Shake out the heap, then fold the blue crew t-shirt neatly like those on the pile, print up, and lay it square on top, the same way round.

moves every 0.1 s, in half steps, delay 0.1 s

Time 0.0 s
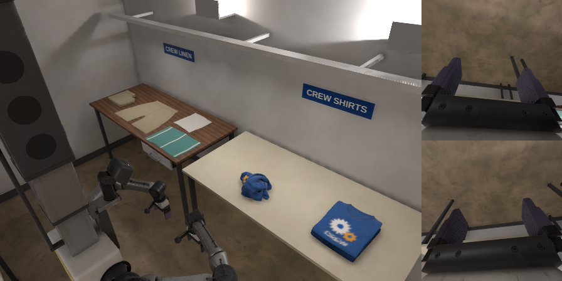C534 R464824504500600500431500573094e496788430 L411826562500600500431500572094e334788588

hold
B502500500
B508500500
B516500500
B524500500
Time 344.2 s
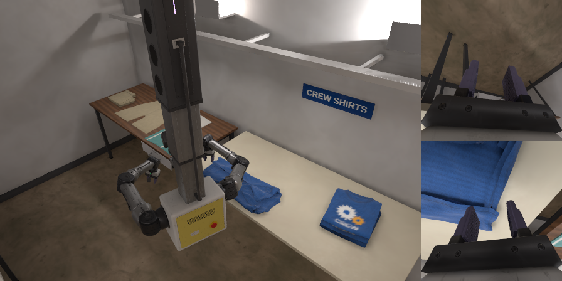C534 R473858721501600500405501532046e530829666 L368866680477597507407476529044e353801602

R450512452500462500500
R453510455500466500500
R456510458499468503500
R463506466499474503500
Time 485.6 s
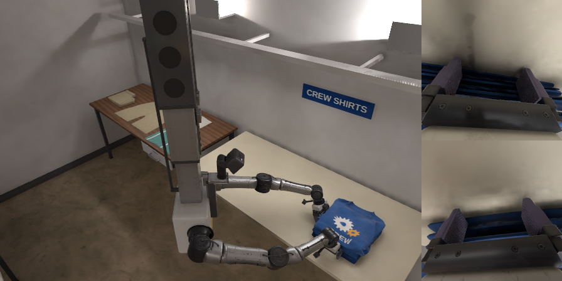C534 R645877525522595521432500573094e560829483 L652878586525593472573501569094e561823613

hold
hold
R491498492 L492498509
R481496481 L482494517
R471492470 L469490527e486496581
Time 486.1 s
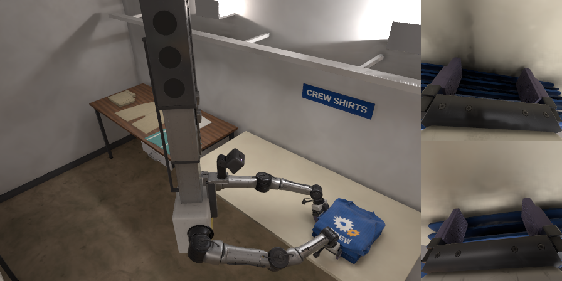C534 R644877525522595521432500573094e559829482 L652877586525593472573501569094e561824615

R464486468 L457484530e479492592
R462472462 L445470538500500500500e469486606
R463456460 L437458543e459480609
R465442459 L427442546e451472610
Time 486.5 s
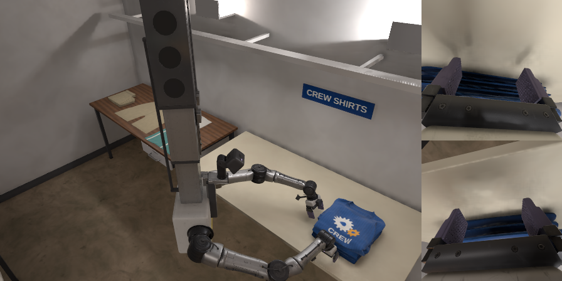C534 R636873517523595521432500573094e557832466 L642872593525593473573500569094e556822634

R465432459e487476432 L423432546e448466600
R465428461e487472439 L422428544
R468430462e489472449 L425430541
R471432465e486474454 L426430538
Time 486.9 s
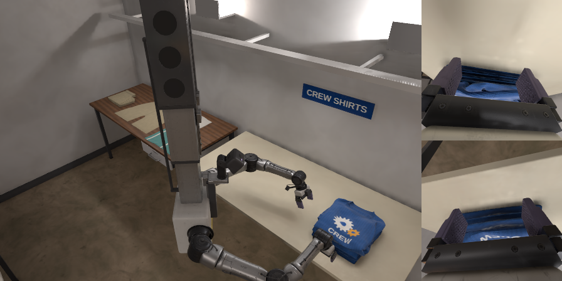C534 R630861510523595521432500573094e554828452 L628861602526593473573500569094e546816655

R472430467 L428430537
R475432471 L433434534
R478438474 L440438529
R485448480 L453448523
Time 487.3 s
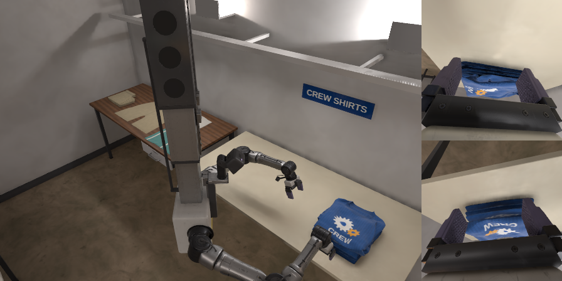C534 R623845503523595521432500573094e552823444 L611845610526593473573500569094e535810669

R488462485 L465460516
R494478494 L482478508
hold
L500500500
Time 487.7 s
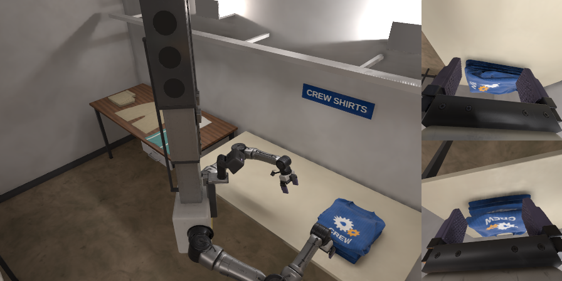C534 R621838500522595521432500573094e551819440 L605838613525593473573500569094e529807674

hold
hold
hold
hold
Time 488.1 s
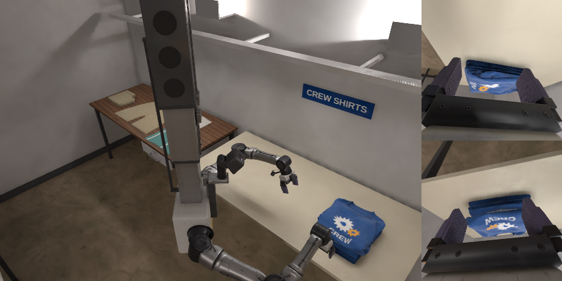C534 R621838500522595521432500573094e551819441 L605838613525593473573501569094e529807674

hold
hold
hold
hold
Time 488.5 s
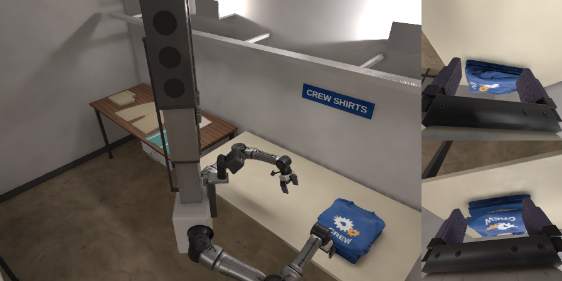C534 R621838500522595521432500573094e551819441 L605838613525593473573501569094e529807674

done
